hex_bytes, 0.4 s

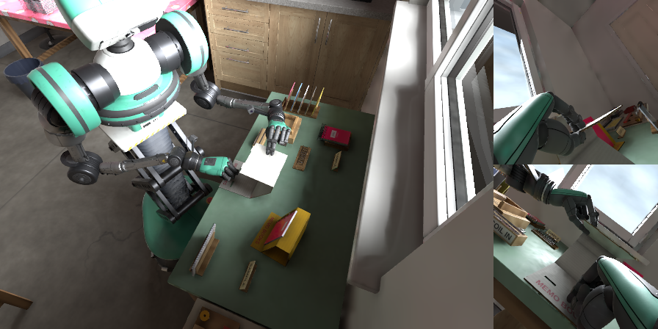R -64 828 597, 56 83 -7, 82 -56 -12, 0, tips 21 44 80, 19 39 121, 6 44 75, -10 40 66, -22 39 60. L 64 710 611, -17 46 -87, -12 87 48, 1, tips 17 -38 124, 24 -53 126, 9 -55 124, -10 -43 56, -22 -42 50. Base. Camera 843, -2 79 62, 100 2 0

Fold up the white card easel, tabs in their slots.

800800800800800800FFF8008008007FE80D8048008008008008008008008008008B58C983B853971CFBFFF7F48127FE80180C8047FB81C7EC800800800800800800800800800
